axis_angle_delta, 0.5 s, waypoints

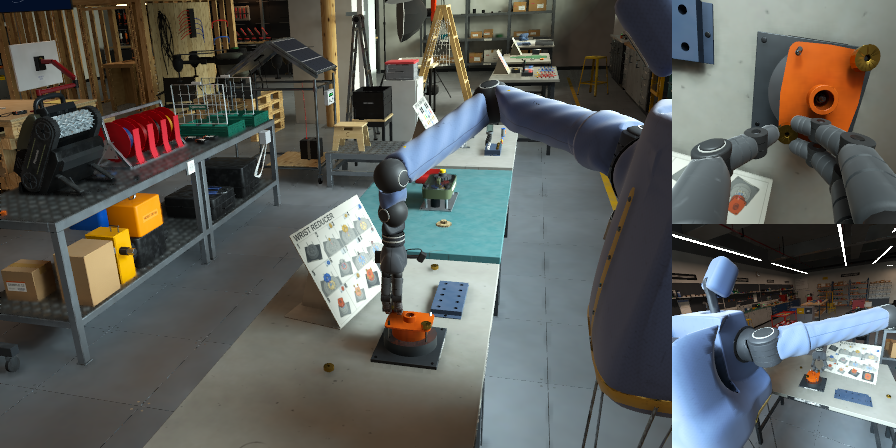R 638 -329 100, 0 0 -100, -9 100 0, 12, tips 0 -17 176, 15 17 177, -15 17 177. Base. Camera 282 1134 871, 31 -89 -33, -95 -31 -5

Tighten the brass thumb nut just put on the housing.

position: 0.1 0.0 0.0; rotation: 0.01 -0.02 -1.00 6.2; gripper: 0.0; thumb: 0.0 2.4 -1.2; index: 0.0 -1.8 -0.7; middle: 0.0 -2.1 -0.9
base: 0.0 0.0 0.0
